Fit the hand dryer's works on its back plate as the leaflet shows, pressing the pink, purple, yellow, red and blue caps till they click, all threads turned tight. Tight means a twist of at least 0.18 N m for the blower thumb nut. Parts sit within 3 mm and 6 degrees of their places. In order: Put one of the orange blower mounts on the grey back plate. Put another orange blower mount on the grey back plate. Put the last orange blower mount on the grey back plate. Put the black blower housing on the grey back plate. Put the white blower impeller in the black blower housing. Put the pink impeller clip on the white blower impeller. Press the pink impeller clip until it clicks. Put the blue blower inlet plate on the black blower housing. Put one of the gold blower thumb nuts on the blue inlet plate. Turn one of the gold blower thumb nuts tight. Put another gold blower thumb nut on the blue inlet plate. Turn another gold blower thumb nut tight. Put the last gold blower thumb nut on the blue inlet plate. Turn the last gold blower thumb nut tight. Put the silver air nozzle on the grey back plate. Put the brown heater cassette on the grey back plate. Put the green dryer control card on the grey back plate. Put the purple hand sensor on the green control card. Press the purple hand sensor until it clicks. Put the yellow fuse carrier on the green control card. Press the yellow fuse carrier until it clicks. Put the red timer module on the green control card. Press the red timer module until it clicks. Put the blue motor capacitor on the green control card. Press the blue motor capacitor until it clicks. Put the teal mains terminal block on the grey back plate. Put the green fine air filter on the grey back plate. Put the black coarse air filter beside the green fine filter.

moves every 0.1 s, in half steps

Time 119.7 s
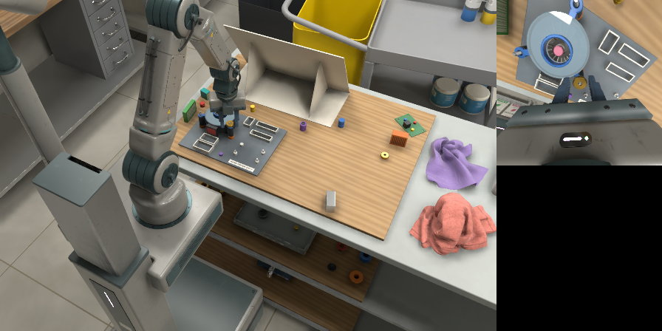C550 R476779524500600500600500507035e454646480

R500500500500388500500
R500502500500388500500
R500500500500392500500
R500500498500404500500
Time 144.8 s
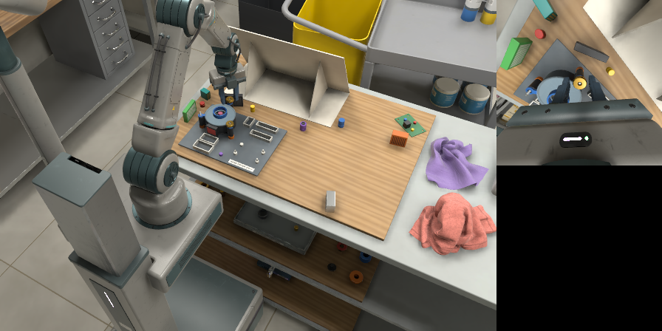C550 R475778552500600501588500547036e457655494

R502500498500392500500
R500500500500392500500
R500500500500390498500
R500500500500390500500
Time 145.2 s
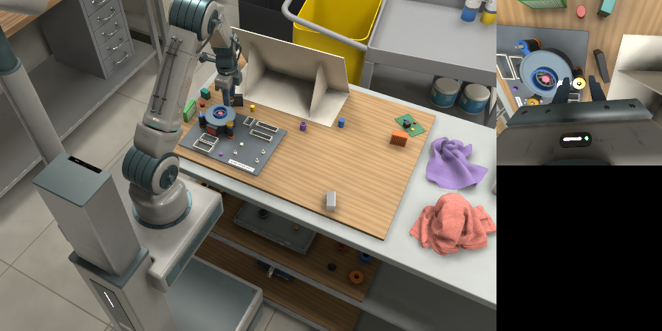C550 R475778552500600500524500597036e464656491

R500500500500392500500e530506489
R500500500500392500500
R498500500500392500500
R500500500500392500500
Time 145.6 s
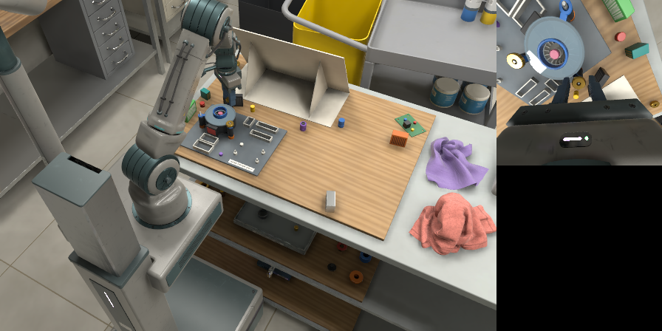C550 R475778552500600500445500584036e471658488

R502500500500392500500
R500500500500404500500
R500500500500422500500
R500500500500456500500
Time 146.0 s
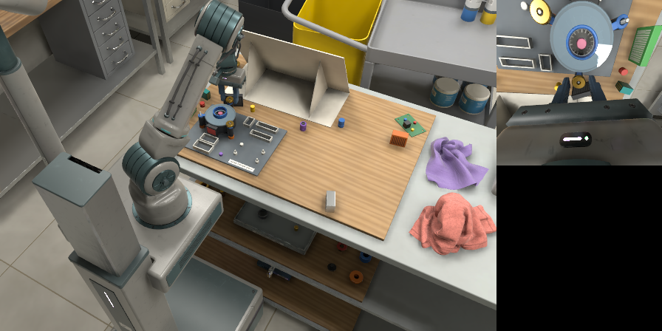C550 R475777552501600501406500533036e479661485

R500500500500486500500
hold
hold
R500500500500500502474
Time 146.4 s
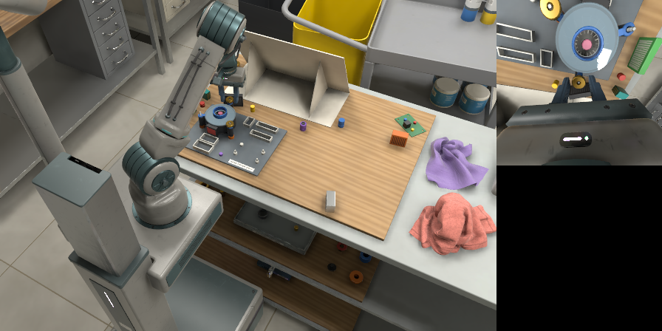C550 R475777552501600501402501521036e479661485

hold
hold
hold
R500500500500518500500
